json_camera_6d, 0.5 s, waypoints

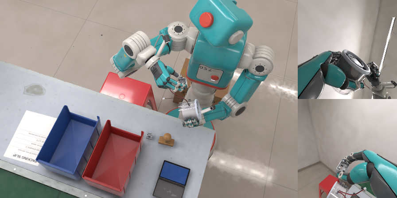R 90 -43 853, 85 37 37, -3 74 -68, 19, tips 9 14 83, 16 43 84, 5 43 84, -6 28 37, -14 27 34. L 130 35 971, -33 -63 -71, 1 -75 66, 59, tips 10 4 82, 14 -66 82, 3 -65 84, -8 -65 82, -19 -69 67. Camera 1228, 3 -45 -89
{"right": {"position": [0.090, -0.043, 0.853], "rotation": [0.523, -0.564, -0.639, -0.030, 0.737, -0.675], "gripper": 0.019, "thumb": [0.009, 0.014, 0.083], "index": [0.016, 0.043, 0.084], "middle": [0.005, 0.043, 0.084], "ring": [-0.006, 0.028, 0.037], "little": [-0.014, 0.027, 0.034]}, "left": {"position": [0.130, 0.035, 0.971], "rotation": [0.945, -0.204, -0.254, 0.015, -0.752, 0.659], "gripper": 0.059, "thumb": [0.010, 0.004, 0.082], "index": [0.014, -0.066, 0.082], "middle": [0.003, -0.065, 0.084], "ring": [-0.008, -0.065, 0.082], "little": [-0.019, -0.069, 0.067]}}

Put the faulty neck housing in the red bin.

{"right": {"position": [0.089, -0.044, 0.850], "rotation": [0.524, -0.563, -0.639, -0.030, 0.737, -0.675], "gripper": 0.004, "thumb": [0.012, 0.037, 0.076], "index": [0.015, 0.033, 0.081], "middle": [0.004, 0.032, 0.079], "ring": [-0.006, 0.028, 0.036], "little": [-0.014, 0.027, 0.034]}, "left": {"position": [0.130, 0.035, 0.971], "rotation": [0.945, -0.204, -0.254, 0.015, -0.752, 0.659], "gripper": 0.044, "thumb": [0.011, -0.038, 0.075], "index": [0.014, -0.046, 0.084], "middle": [0.004, -0.047, 0.082], "ring": [-0.008, -0.056, 0.082], "little": [-0.018, -0.069, 0.067]}}
